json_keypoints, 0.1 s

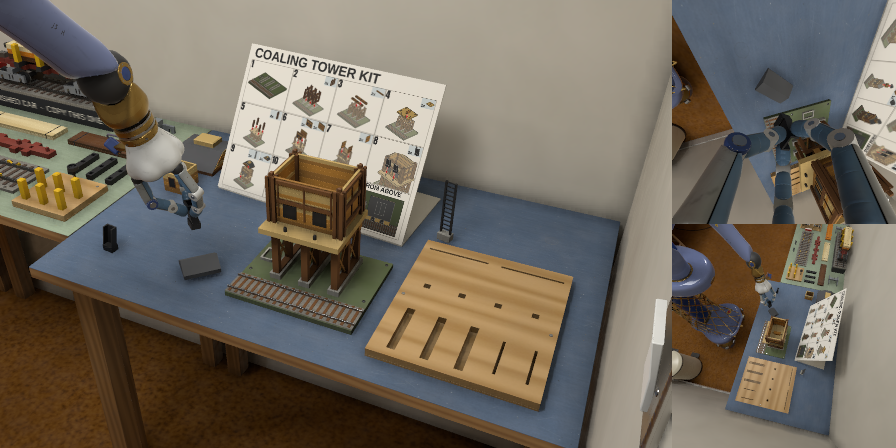R 620 -27 131, 28 -21 -94, 74 -57 35, 13, tips 0 -6 145, 16 8 146, -17 8 146. Base. Camera -132 -633 733, 76 34 -56, 42 -91 1
{"arm": {"points": [586.6, -1.9, 243.9, 607.5, -17.6, 125.6, 631.8, -36.3, 136.9], "thumb": [0.0, -5.7, 145.2], "index": [16.1, 8.4, 146.1], "middle": [-17.1, 8.5, 146.0]}, "base": [0.0, 0.0, 0.000]}

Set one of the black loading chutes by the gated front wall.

{"arm": {"points": [583.9, -71.1, 268.6, 613.9, -82.5, 152.6, 631.1, -90.0, 159.5], "thumb": [0.0, 0.1, 142.8], "index": [4.8, 3.6, 141.2], "middle": [-5.1, 4.5, 141.0]}, "base": [-0.1, 0.0, 0.000]}
